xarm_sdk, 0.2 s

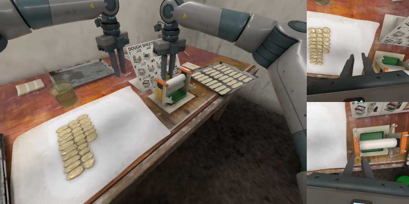R 661 -65 212, 0 0 -100, 44 -90 0, 25. L 666 159 231, 0 -1 -100, 84 -55 1, 29. Base. Head 0 42. Camera 140 2 516, 74 0 -67, 0 -100 0
right.set_servo_cartesian([660.9, -65.4, 211.6, 180.0, 0.3, 26.1])
right.set_gripper_position(166)
left.set_servo_cartesian([666.0, 158.7, 230.7, 179.5, 0.3, 56.9])
left.set_gripper_position(194)
base.move(0.0, 0.0, 0.0)
head.move(0.0, 42.0)

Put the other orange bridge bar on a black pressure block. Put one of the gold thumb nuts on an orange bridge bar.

right.set_servo_cartesian([661.3, -59.9, 200.8, 180.2, 0.0, 26.2])
right.set_gripper_position(1)
left.set_servo_cartesian([657.4, 237.9, 234.7, 180.2, 0.1, 64.0])
base.move(-0.1, 0.0, 0.0)
head.move(-0.2, 41.9)
